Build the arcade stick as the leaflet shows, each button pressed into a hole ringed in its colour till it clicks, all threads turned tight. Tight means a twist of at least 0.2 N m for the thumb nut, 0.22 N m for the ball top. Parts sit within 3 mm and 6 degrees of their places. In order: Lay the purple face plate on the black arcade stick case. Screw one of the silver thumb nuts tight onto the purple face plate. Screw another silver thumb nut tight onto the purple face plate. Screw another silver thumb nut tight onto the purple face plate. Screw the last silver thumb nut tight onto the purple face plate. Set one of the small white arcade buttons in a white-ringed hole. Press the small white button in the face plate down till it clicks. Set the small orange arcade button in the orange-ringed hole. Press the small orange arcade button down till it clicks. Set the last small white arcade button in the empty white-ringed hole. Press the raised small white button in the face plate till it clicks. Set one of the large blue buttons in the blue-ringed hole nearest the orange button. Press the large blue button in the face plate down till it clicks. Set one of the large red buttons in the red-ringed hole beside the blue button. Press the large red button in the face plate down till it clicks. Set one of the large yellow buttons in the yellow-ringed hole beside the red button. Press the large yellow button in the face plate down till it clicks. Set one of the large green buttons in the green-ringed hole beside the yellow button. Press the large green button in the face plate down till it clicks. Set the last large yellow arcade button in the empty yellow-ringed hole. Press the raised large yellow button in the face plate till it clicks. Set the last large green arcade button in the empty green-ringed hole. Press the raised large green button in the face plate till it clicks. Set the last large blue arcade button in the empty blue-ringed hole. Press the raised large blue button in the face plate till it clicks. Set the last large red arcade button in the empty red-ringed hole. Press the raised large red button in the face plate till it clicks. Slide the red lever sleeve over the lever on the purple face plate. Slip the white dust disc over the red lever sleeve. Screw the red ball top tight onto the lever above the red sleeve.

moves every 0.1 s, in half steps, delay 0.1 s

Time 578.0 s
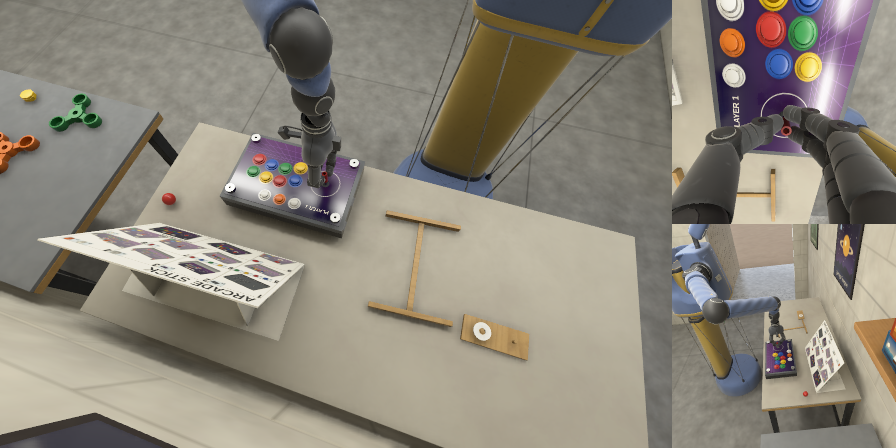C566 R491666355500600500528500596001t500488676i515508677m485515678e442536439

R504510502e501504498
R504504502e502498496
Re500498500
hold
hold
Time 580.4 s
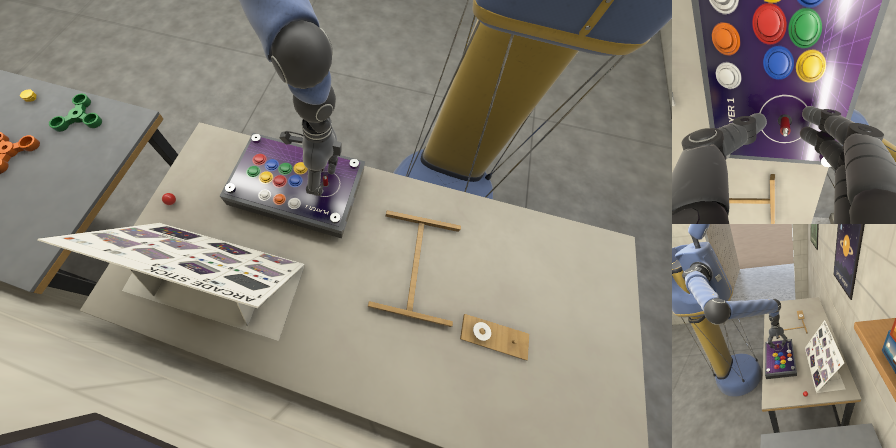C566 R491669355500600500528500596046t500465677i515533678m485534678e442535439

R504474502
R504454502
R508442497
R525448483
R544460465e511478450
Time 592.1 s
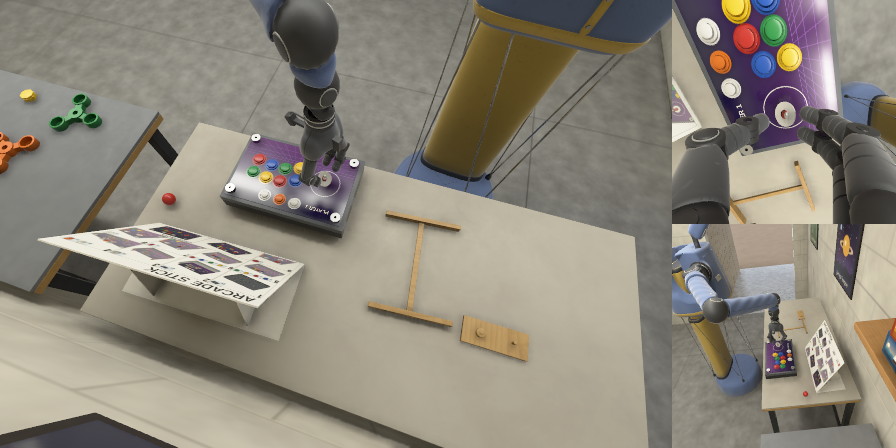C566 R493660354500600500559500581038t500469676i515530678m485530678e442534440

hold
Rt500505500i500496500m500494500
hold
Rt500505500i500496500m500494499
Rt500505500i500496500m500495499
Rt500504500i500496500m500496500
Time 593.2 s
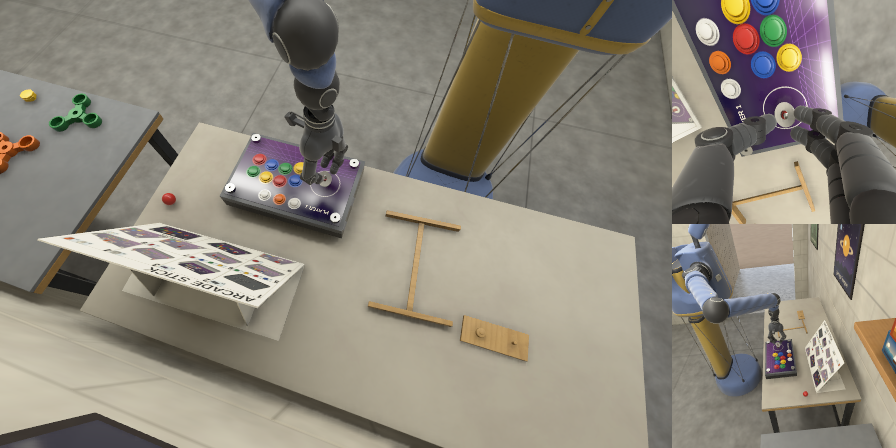C566 R493660354500600500559500581018t500480676i515521678m485520678e442534440

R496498494503500497500t500497501i500501501
R496500494
R499502497
R500506500
R502506501500500500500
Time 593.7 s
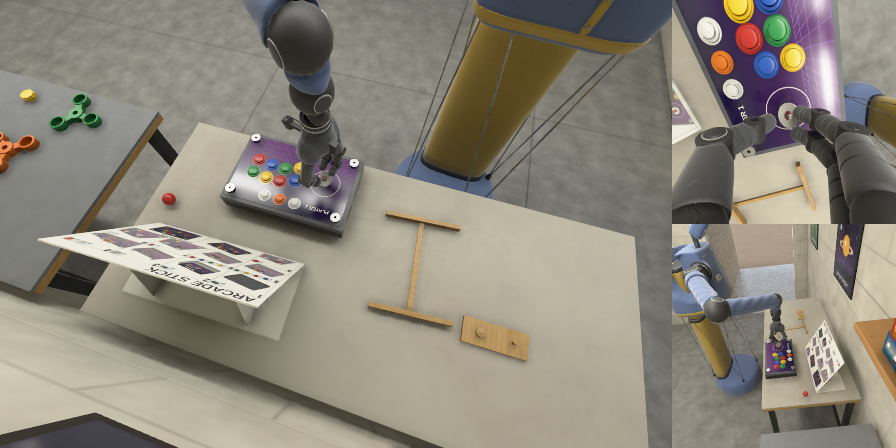C566 R492661353501600502559498581020t500478677i515521678m485520678e442534438

R504506502
R504504502
R505502504
R505500504
hold
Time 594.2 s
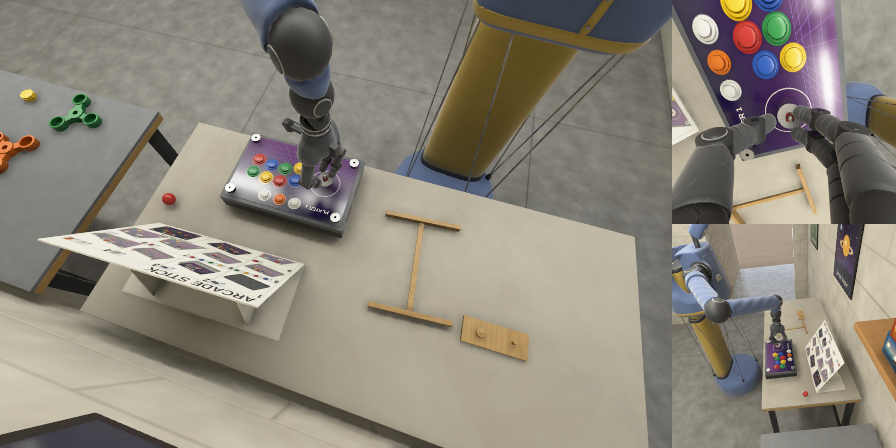C566 R492663353501600502559497581020t500478677i515521678m485520678e442535438

R504498502
hold
hold
R502486501t500496500i500504500m500504500
R500472500t500490500i500510500m500510500
R487462501500498500500i500509500e500484515
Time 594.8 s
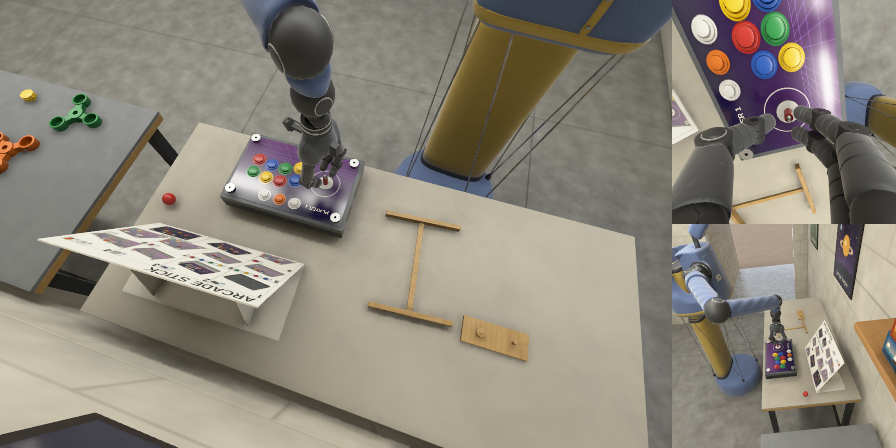C566 R492660353501600502559498581028t500474677i515525678m485524678e442534439

R470460500500492500500e499482522
R437466498500488500500e495484535
R408474496500484500500
R384486494500482500500
R374494494500478500500
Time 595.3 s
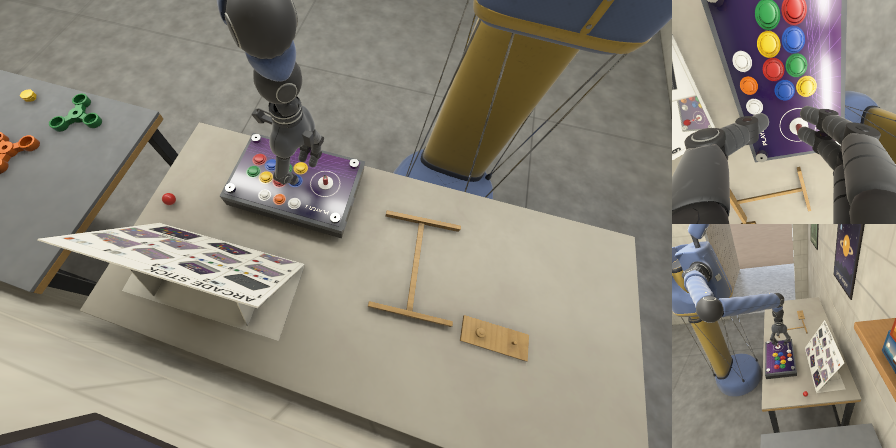C566 R473654353502600502549497587039t500468677i515531678m485530678e441531448

R369494494499476502500e498498523
R371496495499474502500e498494519
R372494493498474504500e499498506
R368496496498472504500
R369496494498470504500
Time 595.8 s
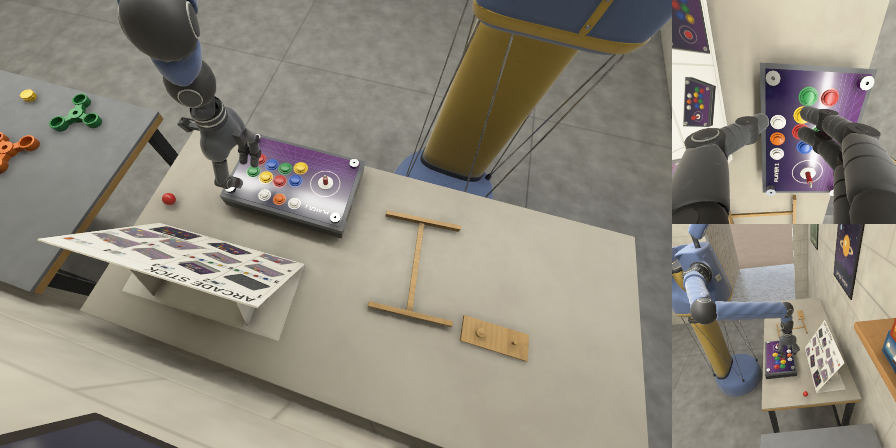C566 R438653351501600502527498596040t500468677i515531678m485530678e441530452

R366498495497470501500e502500481
R372496493497472501500e504494467
R369498494498472504500
R372506493498472504500
R380520494498472504500
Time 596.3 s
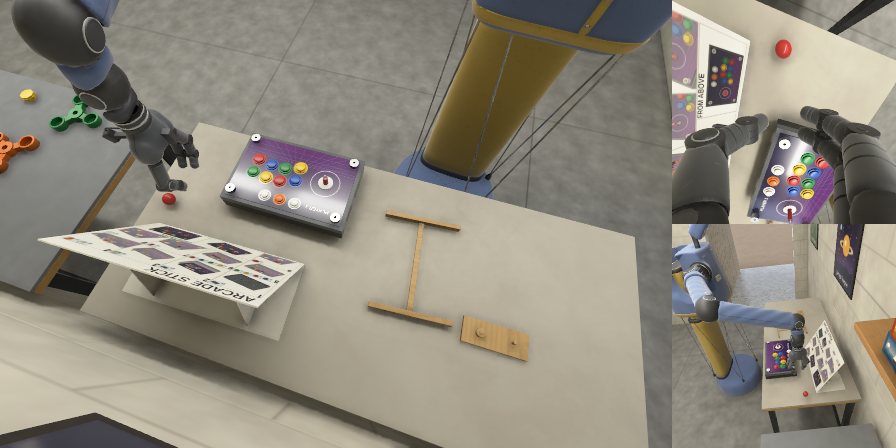C566 R405654350501600501503499600040t500468677i515531678m485530678e441529446

R397538496498474504500
R420554497498478504500
R451560498498480504500
R474558499498482504500e506554463
R491548500498486504500
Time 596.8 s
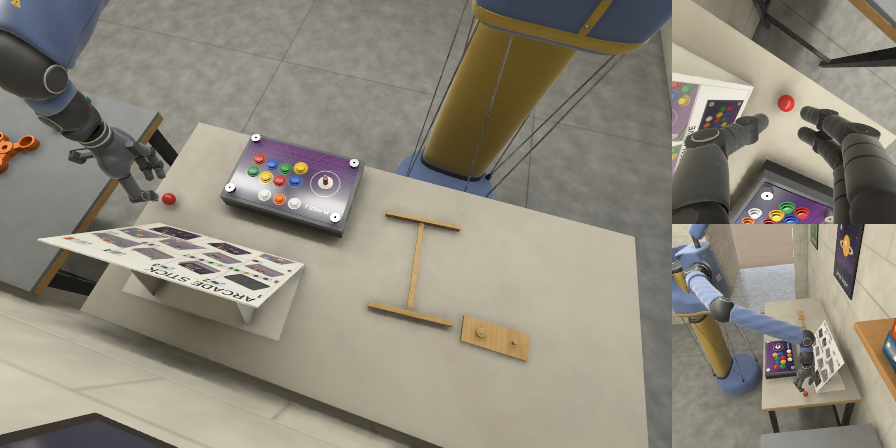C566 R383668349501600501480500598040t500468677i515531678m485530678e443538431

R501534503499490502500
R504518500
R504510500
hold
hold
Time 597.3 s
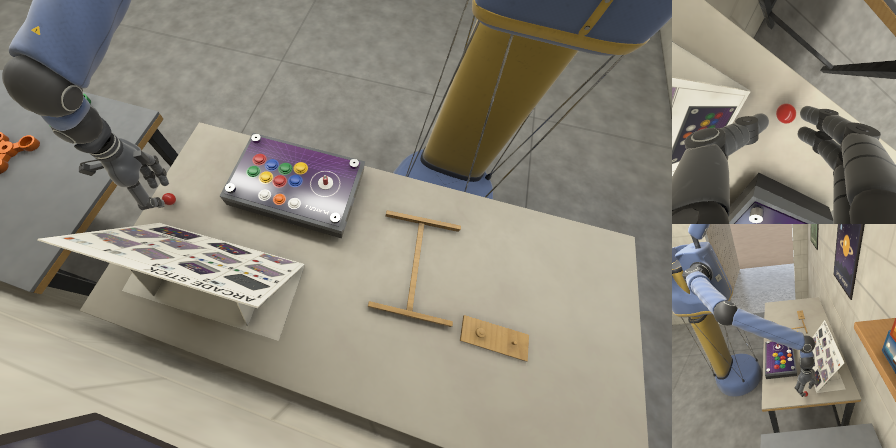C566 R382674349500600500476500597040t500468677i515531678m485530678e444542429

hold
R507506503
R507518503
R507532503
R505538502
R505534502
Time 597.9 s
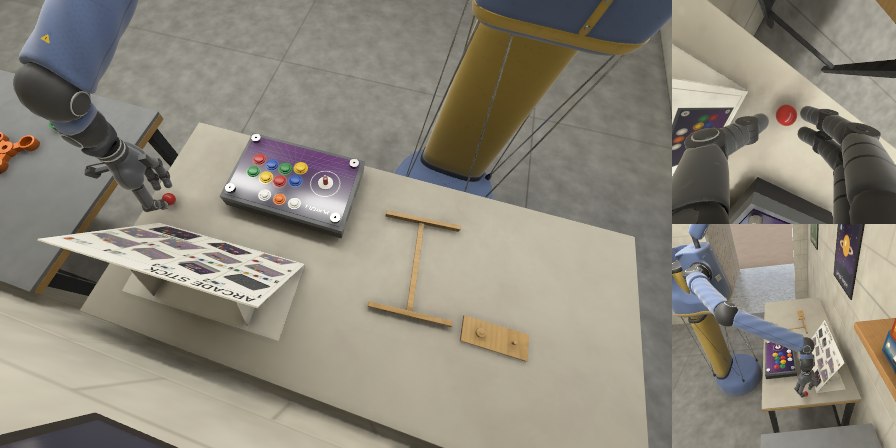C566 R383679349500600501476500597040t500468677i515531678m485530678e444545428

R504522502
R504512502
R504504502
hold
R504496502
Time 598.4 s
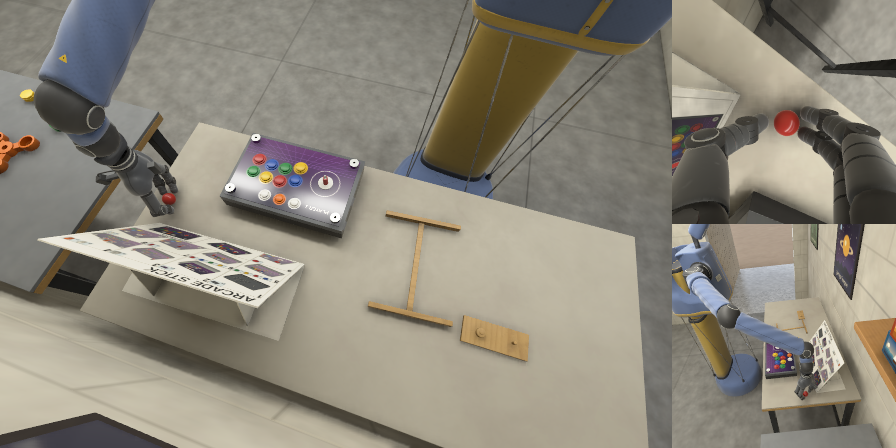C566 R383685349500600500476500597040t500468677i515531678m485530678e444548427

hold
hold
Rt500509500i500494500m500492500
Rt500510500m500490500
Rt500505500i500494500m500495500
Rt500501500i500494500
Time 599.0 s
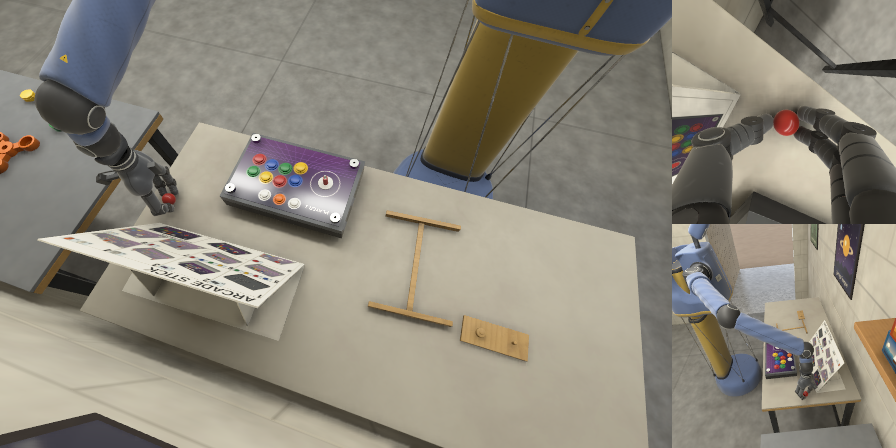C566 R383685349500600500476500597027t500475677i515526678m485524678e444548427

Rt500503499i500498499m500498499
Rt500507498i500497499m500496499
Rt500509497i500497498m500495498
Rt500507498i500496499m500495499
R504490502499496502500i500495498
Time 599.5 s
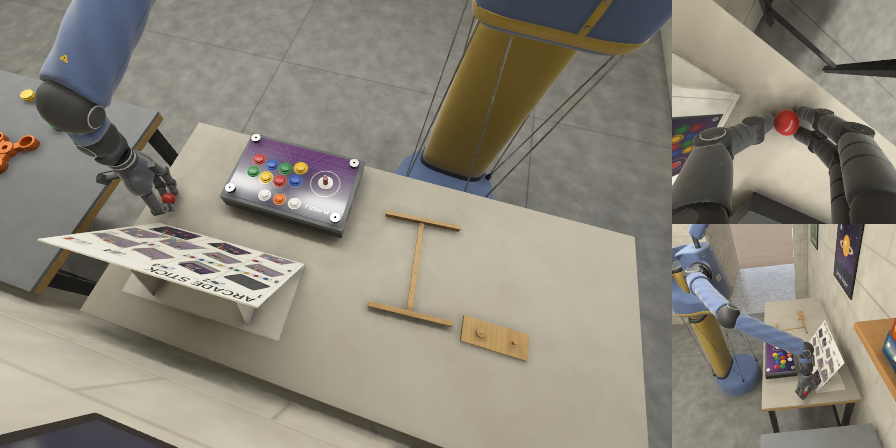C566 R383685349500600500476500597025t500477676i515525678m485523678e444548427

R504480502499492502500
R504462502500486500500
R508440501500480500500
R519418502500476500500e497474521
R534404507500472500500
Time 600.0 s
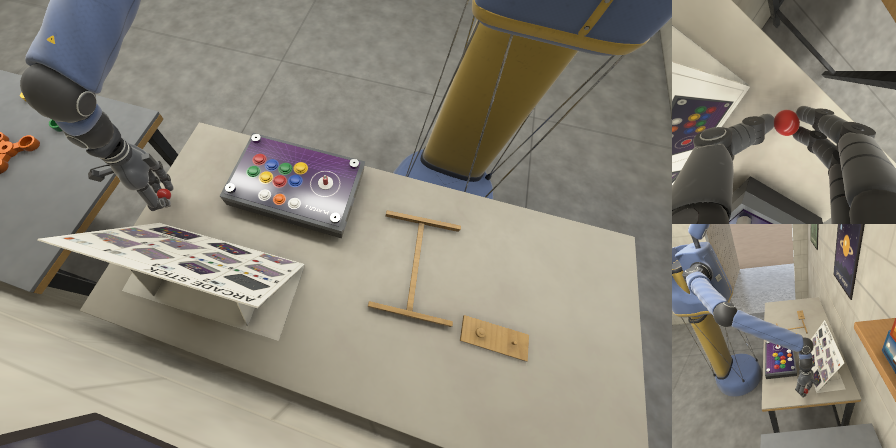C566 R385673349499600500462500593025t500477677i515525678m485523678e443541433

R554408507501468498500
R576420506501466498500t500508497i500494498m500495498
R599440505501462498500i500493498m500494498
R613462507501460498500t500509497
R626480508501458498500
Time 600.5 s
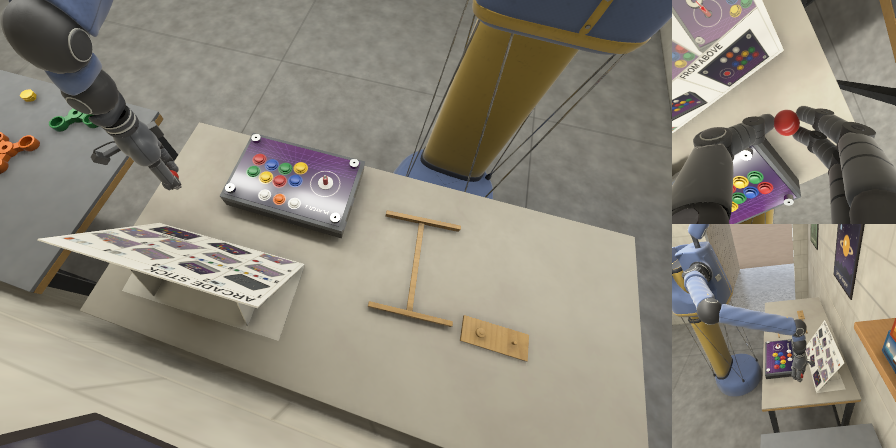C566 R405656350499600499435500576024t500477676i515525678m485523678e441531448

R628492507501456498500e498492523
R630496508502454496500e500490509
R628498507502454496500
R629498510502454496500
R628498509501456498500
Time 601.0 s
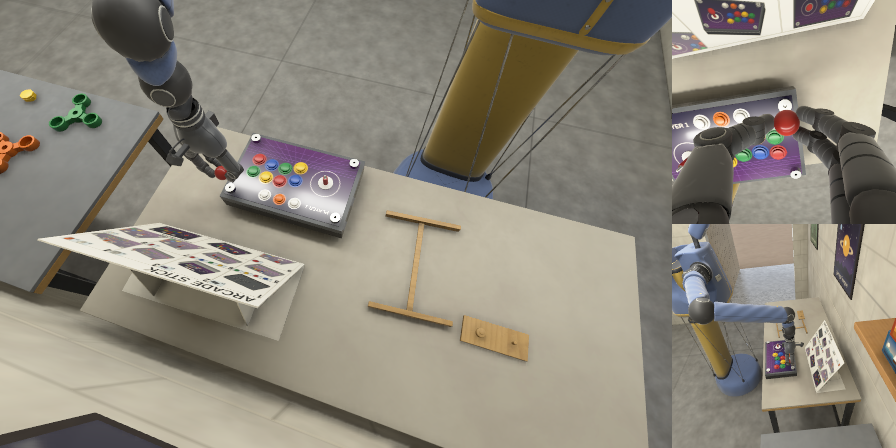C566 R438655352499600500410499543024t500477676i515525678m485523678e441529454

R628498509501456498500
R630498508501458498500e502496481
R628498509501460498500e503494473
R626498508501462498500e504496467
R618500507502464496500e503498469
